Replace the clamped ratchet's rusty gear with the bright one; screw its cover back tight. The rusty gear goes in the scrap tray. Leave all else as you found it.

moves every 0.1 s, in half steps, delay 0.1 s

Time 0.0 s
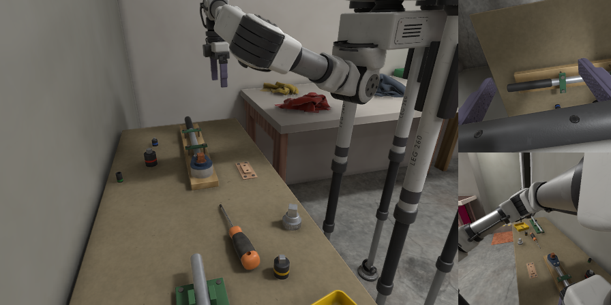C525 R490551493500600500528499404110e513511408

hold
R501500490501498499500
R503502472501492499500
R504502442504486499500
R506504414507478496500
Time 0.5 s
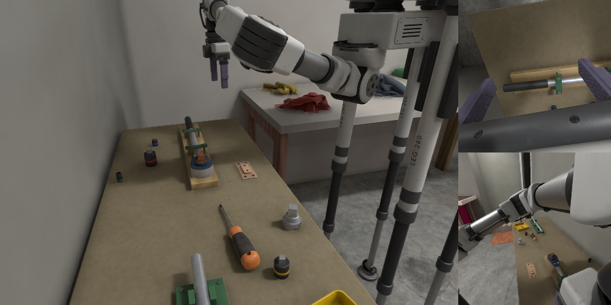C525 R490551489501600500532500405110e514512406

R509504394508474494500
R512506388508472494500
R510506387508472494500
R510504387507472493500e596508423
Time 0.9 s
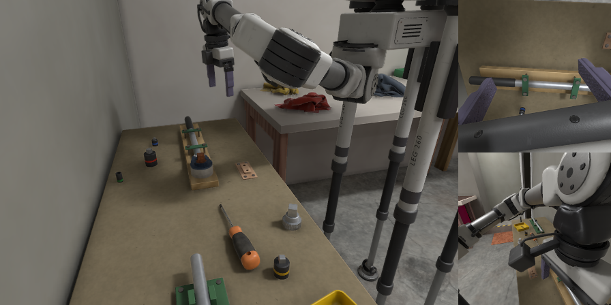C525 R492552468503600507548505413110e526517388

R510506387507472493500e606494433
R510504387507472496500e603504441
R509506388508472494500e590528448
R509506388508472494500e596508460
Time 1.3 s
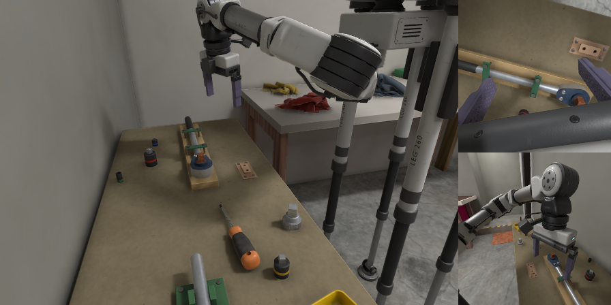C525 R494553445505599514565507424110e547520374

R509506388507472493500e597492470
R512504388506472494500e587498477
R512504388508472494500e578510481
R509506388508472494500e575494489
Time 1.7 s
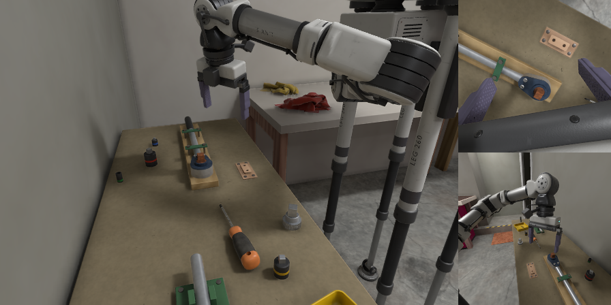C525 R496554422506598521579508440110e566521366

R509504388508472494500e568492494
R512504388507472496500e552502495
R512506388508474494500e542514494
R509506388507474493500e534506497
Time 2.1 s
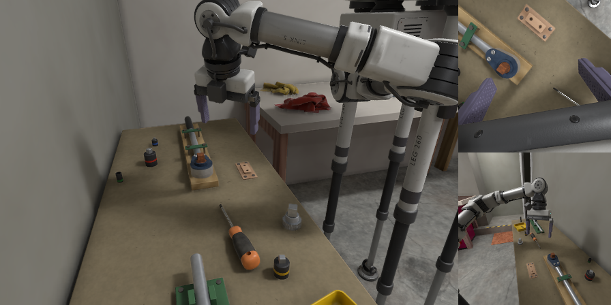C525 R498555399505596529590508457110e580521364

R509506388507472493500e530484504
R509504388507472496500e526480505
R510504390507472496500
R509506391507472496500
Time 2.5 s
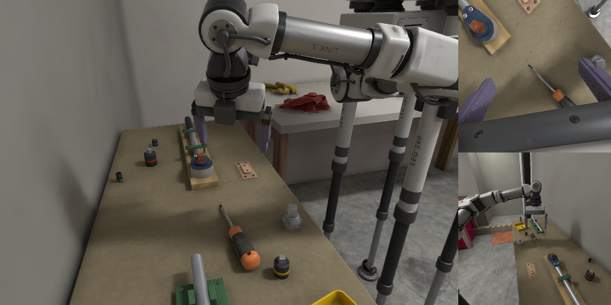C525 R500556379503594534596506474110e586520365

R509506408506476494500
R507504433504484496500
R504502465501492499500
R500502486500496500500
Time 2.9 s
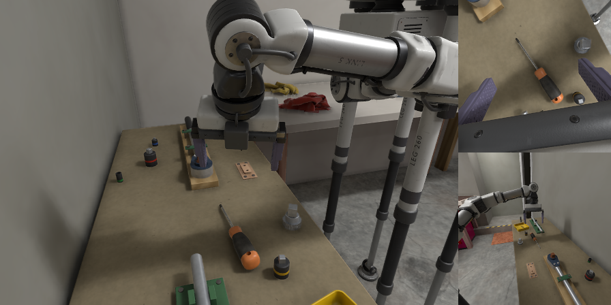C525 R502557359500592540600504491110e586522364

hold
hold
hold
hold
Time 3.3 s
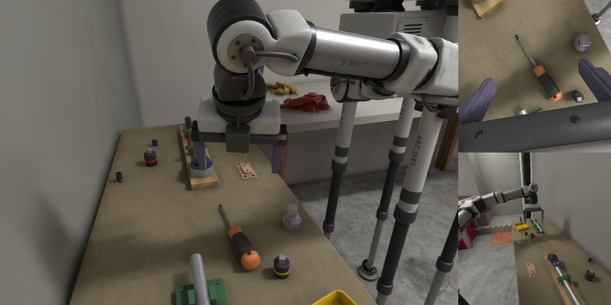C525 R502557358499592539600504492110e585523364

R504506484499494499460
R507516465499486499460
R514534438497476497460
R515550422496468496500
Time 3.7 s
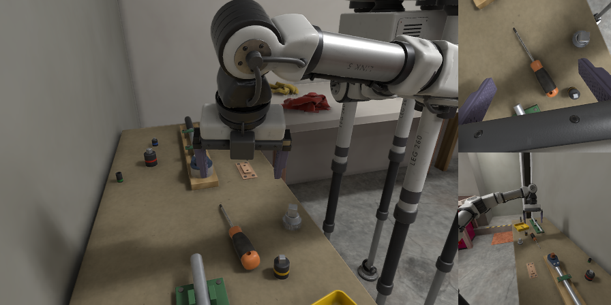C525 R502559353498592539600503498110e586523364

R515568428496462496460
R511578446496462496468
R507570470496470496500
R503552489496480499500e514510497
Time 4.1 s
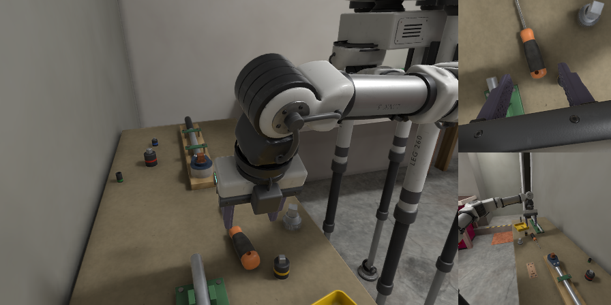C525 R505573340491593535597500524058e589529363

R500528497497490500500e511502500
Re506502500
hold
hold
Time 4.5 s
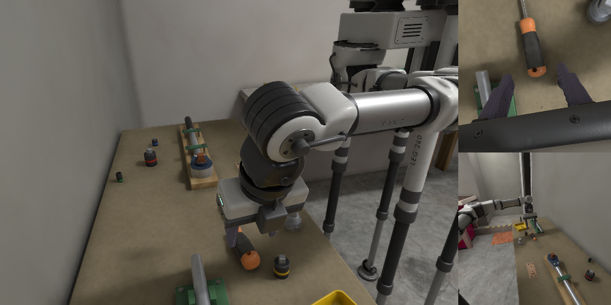C525 R505579339489594533595500530058e591530363

R499506504
R499518507
R496534510
R496544513
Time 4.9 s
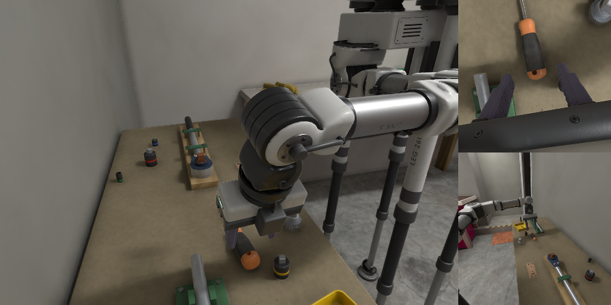C525 R505581340490594533595500530058e591531363

R494546514
R496542513
R494534511
R496530510
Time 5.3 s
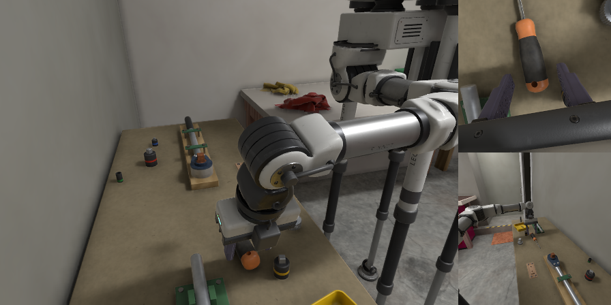C525 R504590343489594533595500530058e592536362

R499522507
R499514504
R500506503
hold
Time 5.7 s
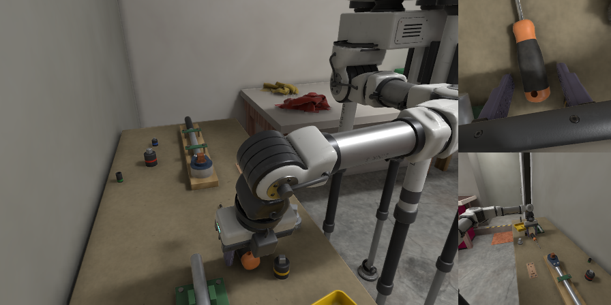C525 R504594344489594533595500530058e592538362

hold
R500500500500500500470
hold
hold
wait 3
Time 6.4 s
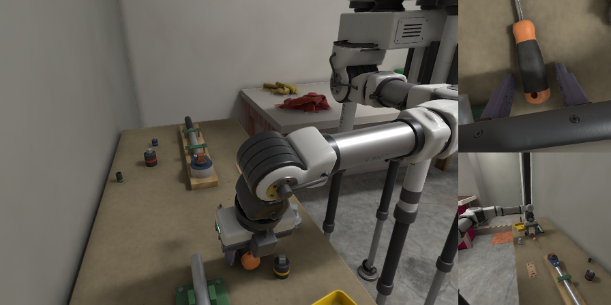C525 R504594344489594533595500530046e593538362

hold
hold
R500500500500500500496
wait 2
R499484499493500499507
R497466497486502497500
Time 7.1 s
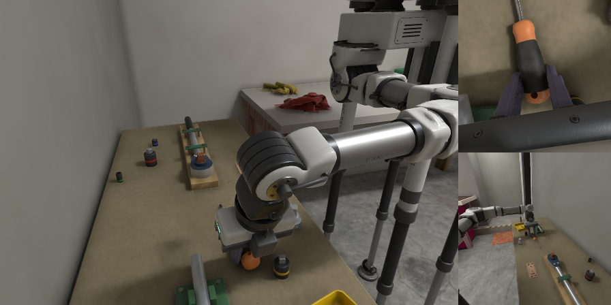C525 R504594344489594533595500530031e593538362

R494442494475504497500
R493430493467506496500
R494424492463508497500
R494428492462508496500
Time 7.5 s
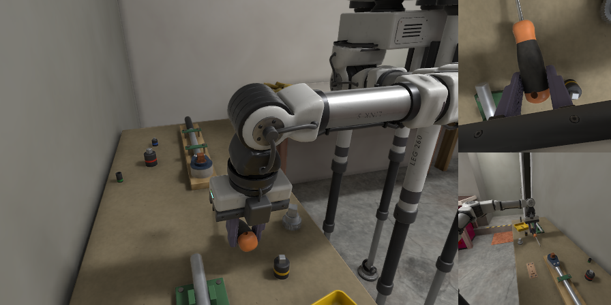C525 R503584343492598517596503527031e593529363

R497434492462508496500
R496440493462508496500
R497444494462508496500e502462513
R496448499462508496500e501474510
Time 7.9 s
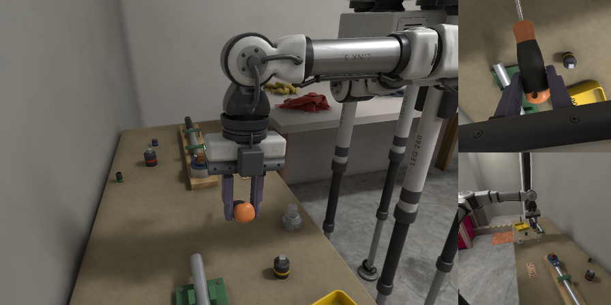C525 R502569341495599487598507519031e593516366

R499452501462508496500e501490504
R499454504462506496500e500492503
R497458506462506496500e499502499
R497460509462508496500e497492503
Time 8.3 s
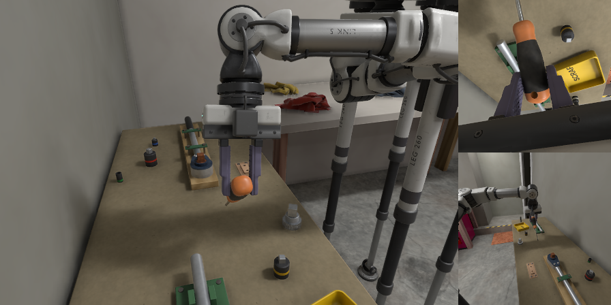C525 R501559342496592460599509512031e594512368

R497464511460508495500e500478508
R500466514459508496500e497468514
R499472518462508496500e493488504
R499476521462506496500e492496500
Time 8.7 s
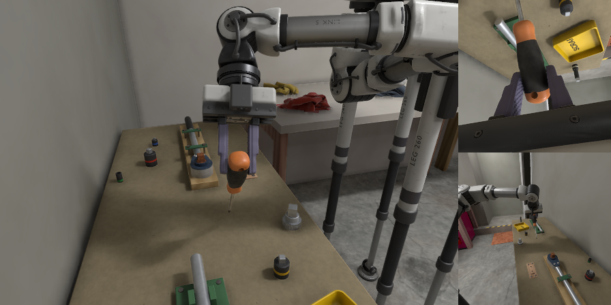C525 R501552344496577436600508503031e593509369

R499482524462506496500e487498499
R499486527460506495500e482504496
R500492531462508496500e479502499
R499500535462508496500e470490504
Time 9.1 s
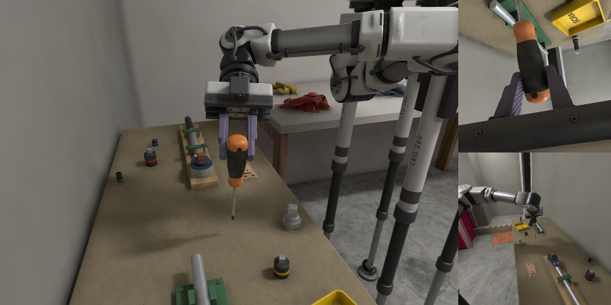C525 R501548349494557418600506496031e591508369

R498510542460508495500e459482507
R495520548462506496500
R493530544466506497500
R496534535475504497500e442488510
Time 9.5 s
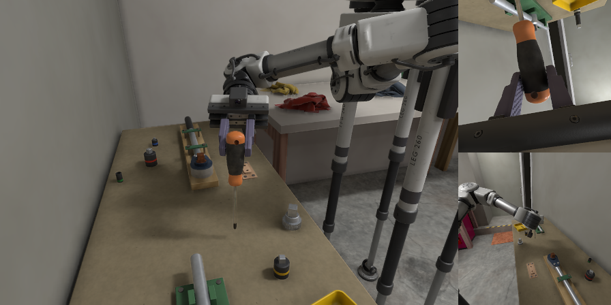C525 R500551358490532406599501490031e583506370

R499528521486502497500e460490509
R500516508
hold
hold
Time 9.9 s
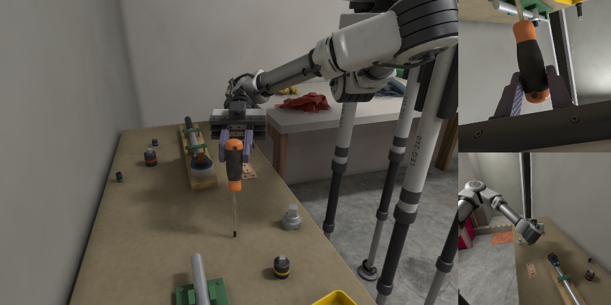C525 R500555362489523403599499488031e574505371

R500504506500500500508
R503508514503500500500
R503512528507500499500
R503518540513500498500e483498503
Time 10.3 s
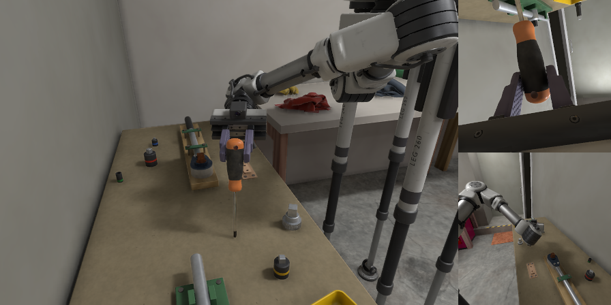C525 R500556363489522403599499488031e573505371

R502524547518502498500e484500502
R503528545524502498500e493510496
R503528542531500497500
R505526538537500497500
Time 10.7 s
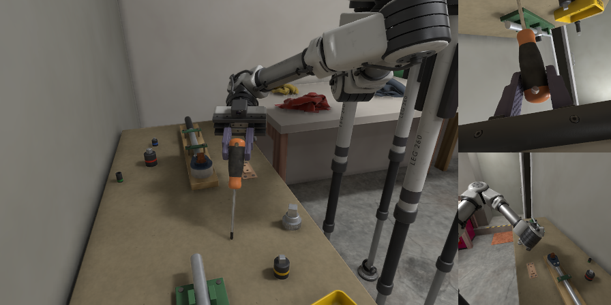C525 R501560373489535407599499488031e570505371

R503524534538500495500
R504524530538500495500
R503524525538500495500e524514493
R503522523537500497500e527498498
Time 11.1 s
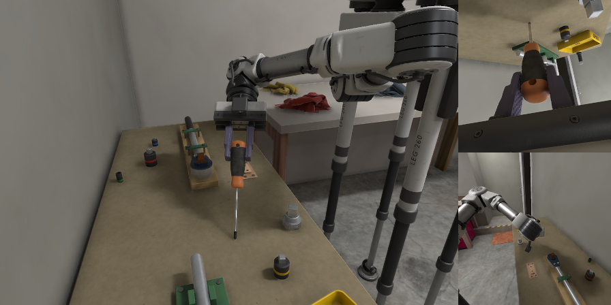C525 R502564379490556418599499488030e573511369

R503514517528500497500e520496500
R500510511520500497500e513504496
R500508506
R499504501506500500500
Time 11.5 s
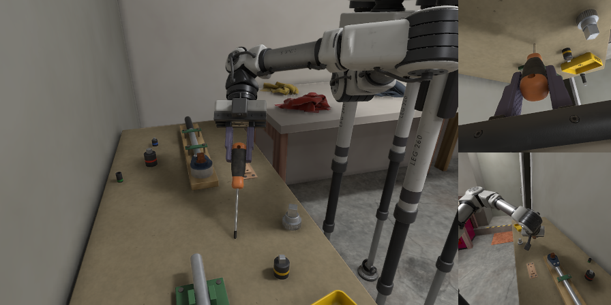C525 R502568383492572431599499488030e577511368

R500500500
hold
R500498500500502500490
R501484499
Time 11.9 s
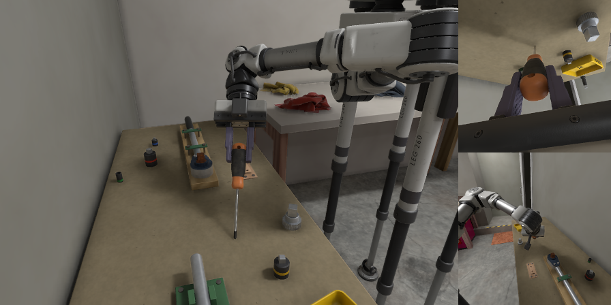C525 R502568383492573432599499488030e578511368

R503464497501504499500
R508434494504508499500
R510410493506512500500
R510396496507514499500e550478509
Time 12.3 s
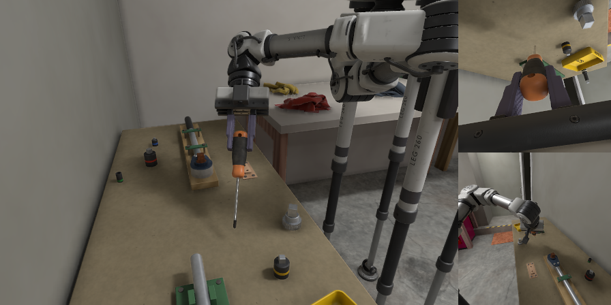C525 R503558382490574434599499483029e582509369

R509396503508518497500e538484510
R503414517511524491500
R497436531513530490500
R492460542513532487500
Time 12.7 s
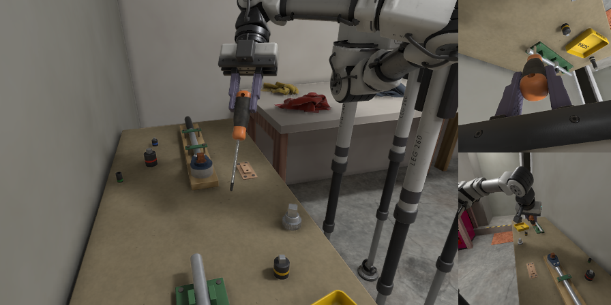C525 R504539384483580442595497469029e590505371

R488478547513534487500
R483486548514532486500
R482488550514532486500
R481488548514532486500
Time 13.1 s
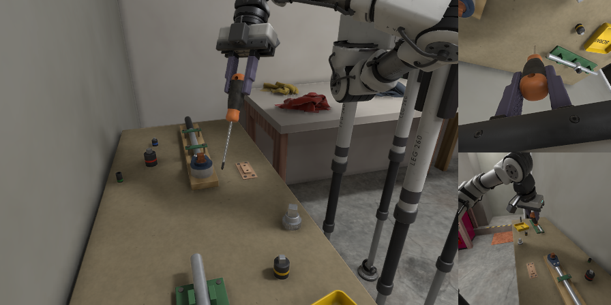C525 R502535392479586453586493450029e587505370

R479488550513534487500
R478488548513534487500
R475490548514532486500
R474490547515532487500
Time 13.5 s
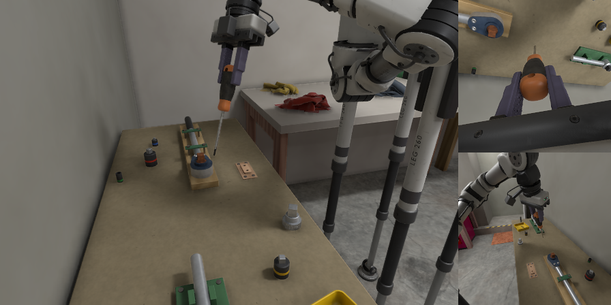C525 R497532404479592468569491428029e579506370

R471492547515532487500
R471492547513532487500
R469494548513532487500
R466496548513532487500
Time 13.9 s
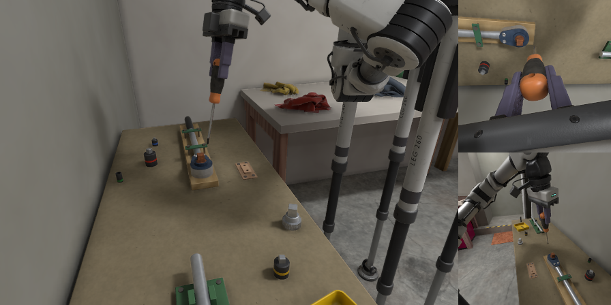C525 R492530414483597482549493413029e569507371

R466498546514534486500
R466506540513534484500e449500517
R465518533510532484500e461492517
R466532523510530484500e461502514
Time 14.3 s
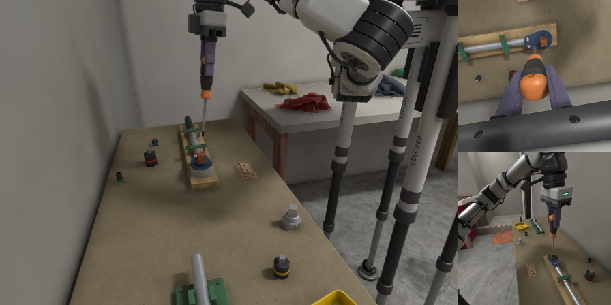C525 R485530422489599494530497405029e557508374

R470540513507530484500
R479540504504524487500
R486530500503516491500
R493516499501506496500
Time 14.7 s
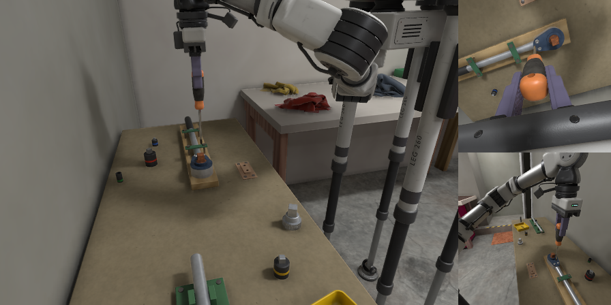C525 R479537425500600500509500400029e549510376

hold
hold
hold
hold
R503510494
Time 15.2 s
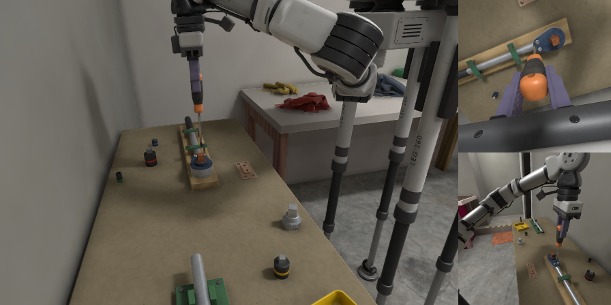C525 R479540425502600500507500400029e547512376

R504520490
R504522490
R501518496
R501512499
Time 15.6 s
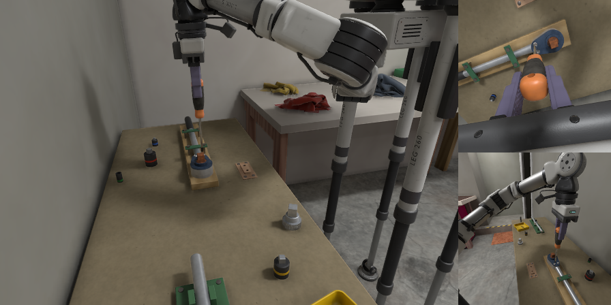C525 R479543423502600501507500400029e548514375

R500508500
R500508500e504492501
R500510500e507488501
R500510500e506494500
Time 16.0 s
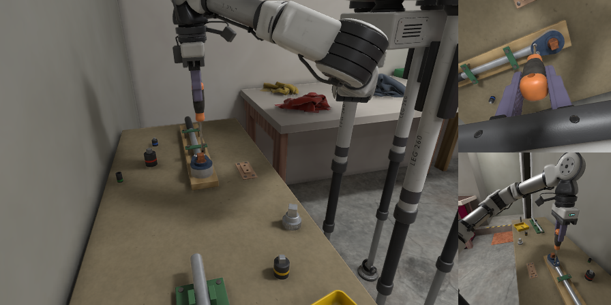C525 R479545423502600500507500400029e549514374

Re503498500
hold
hold
R497508500500456500500
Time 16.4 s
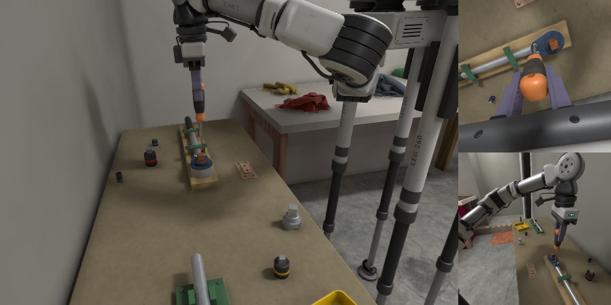C525 R479545423502600500507500400029e550512375

R497506500501412499500
R497504500500388500500
R500502500500386500500
R500502500500386500500e514482503
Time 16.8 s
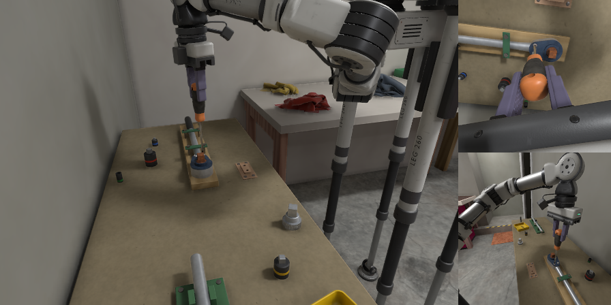C525 R479545423502600501561500421029e552508376

R499502501500386500500e510490501
R497502500500386500500e504498499
R497502500500386500500e503502497
R499502499500386500500e504500499
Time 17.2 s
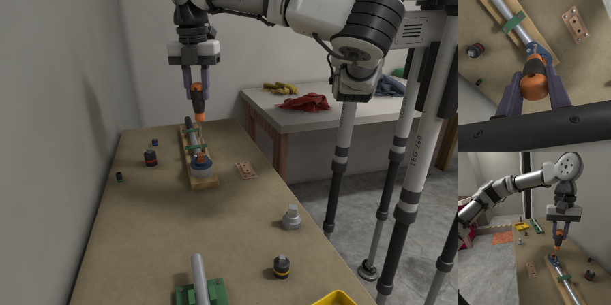C525 R479545423501600502600500490029e554505376

R499502499500386500500e503506497
R500502500500386500500e503504497
R500502500500386500500e501504496
R500502500500386500500e500504497
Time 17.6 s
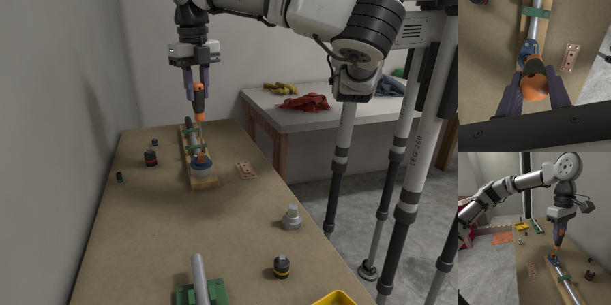C525 R479545423499600501576500565029e555505376

R499502499500386500500e503498500
R499502499500386500500e501498501
R499502499500386500500e503494503
R500502500500386500500e497502500
